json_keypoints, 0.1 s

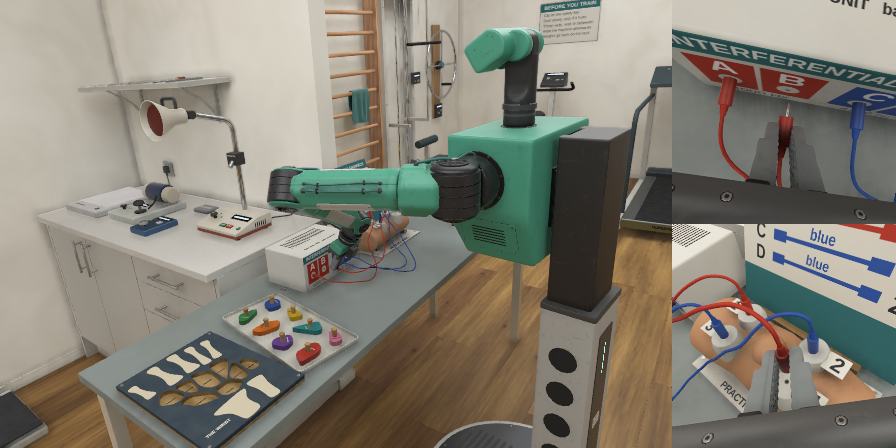R 721 -363 163, 53 67 -52, 79 -62 2, 11. L 624 104 74, 49 7 -87, 14 -99 0, 11. Base. Camera -450 1097 747, 68 -65 -34, -70 -71 -8
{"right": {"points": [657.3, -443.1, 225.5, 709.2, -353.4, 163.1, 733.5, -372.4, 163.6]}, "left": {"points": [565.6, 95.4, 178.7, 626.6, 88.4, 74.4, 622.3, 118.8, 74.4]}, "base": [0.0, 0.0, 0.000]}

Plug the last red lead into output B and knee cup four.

{"right": {"points": [656.5, -444.6, 213.2, 714.0, -357.5, 153.3, 729.7, -370.0, 153.5]}, "left": {"points": [565.2, 96.1, 166.0, 625.4, 93.2, 61.7, 623.0, 113.1, 61.7]}, "base": [0.1, 0.0, 0.000]}
